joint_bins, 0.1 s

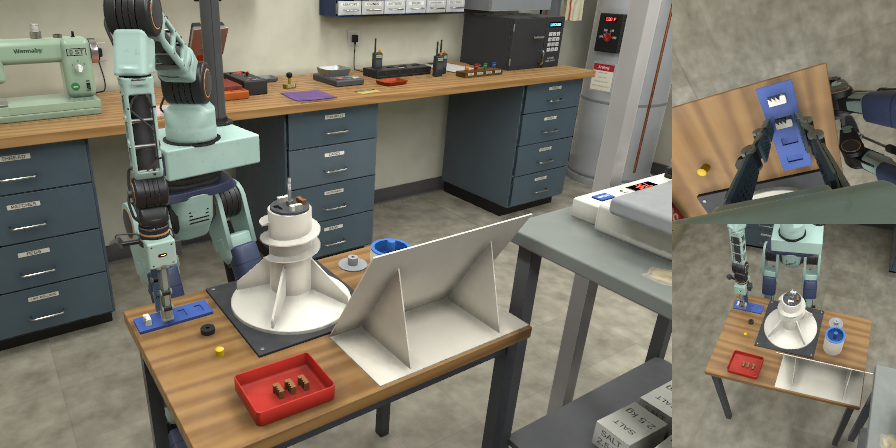R joints 42 53 1 125 -29 2 86, 300 -233 27, 0 0 -100, -99 14 0, 40. Torso joints 402. Base. Camera 1421 -655 737, -71 58 -40, 63 77 1

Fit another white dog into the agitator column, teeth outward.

128 128 128 128 128 128 128 28 128 128 128 128
